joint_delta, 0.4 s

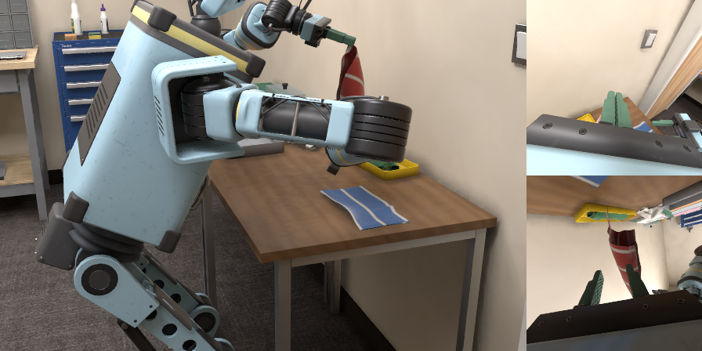R joints 122 54 -114 135 -23 -28 -74, 469 -50 988, 57 80 -17, -82 58 1, 40. L joints 114 54 -59 130 -124 58 43, 533 120 1173, 77 -55 -31, -60 -79 -8, 2. Torso joints 384. Base. Camera -175 -1351 1381, 28 90 -34, 95 -31 -1

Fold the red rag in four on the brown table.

R482471493506497461488500 L500500500500500500501501 B500500500
